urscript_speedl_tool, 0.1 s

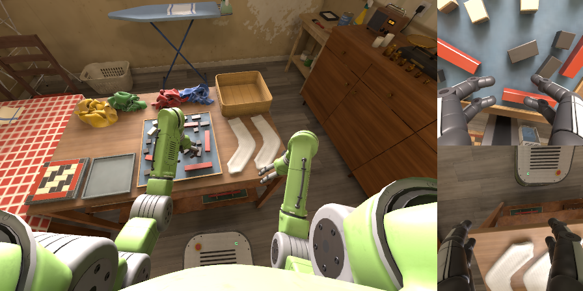R 260 671 277, 0 100 0, -100 0 -8, 126, tips 18 -74 147, 18 74 147, -18 74 147, -18 -74 147. L -164 687 385, 2 100 -5, 93 0 37, 57, tips 18 42 144, 18 -31 132, -18 -31 132, -18 31 132. Base. Camera 742, 0 84 55, 100 0 0

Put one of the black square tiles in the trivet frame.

speedl(in_tool([0.000, 0.000, 0.000, 0.00, 0.00, 0.00]), a=5) # right
rq_move(0) # right
set_thumb([0.000, 0.000, 0.000]) # right
set_index([0.000, 0.000, 0.000]) # right
set_middle([0.000, 0.000, 0.000]) # right
set_ring([0.000, 0.000, 0.000]) # right
speedl(in_tool([-0.032, -0.070, 0.004, 0.00, -0.08, -0.28]), a=5) # left
rq_move(164) # left
set_thumb([0.000, -0.033, -0.049]) # left
set_index([0.000, -0.026, 0.005]) # left
set_middle([0.000, -0.026, 0.005]) # left
set_ring([0.000, 0.026, 0.005]) # left
set_base([0.000, 0.000, 0.00])
